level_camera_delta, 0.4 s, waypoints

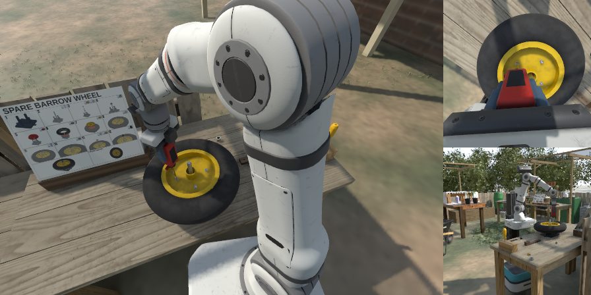R -175 484 399, 0 100 0, 42 0 91, 42. Base. Head -7 49. Camera 757, 0 75 66, 100 0 0

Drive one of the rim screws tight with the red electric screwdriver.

R500507500500500499490 B500500501
